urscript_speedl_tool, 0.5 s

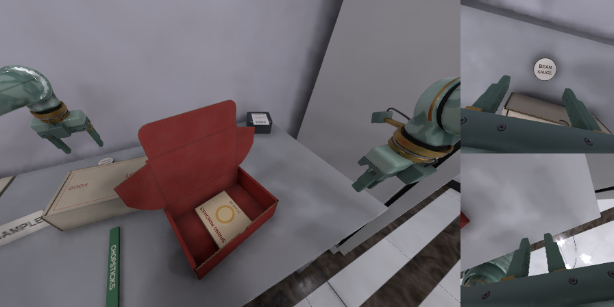R 320 293 231, 0 99 14, 97 -3 26, 23. L -501 319 417, -7 99 15, 91 0 42, 82. Base. Head 0 40. Camera 443, 0 65 76, 100 0 0

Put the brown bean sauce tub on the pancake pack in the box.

speedl(in_tool([0.000, 0.000, 0.000, 0.00, 0.00, 0.00]), a=5) # right
rq_move(202) # right
speedl(in_tool([0.000, 0.000, 0.000, 0.00, 0.00, 0.00]), a=5) # left
rq_move(64) # left
set_base([0.009, -0.001, -0.045])
set_head([0.00, 0.00])
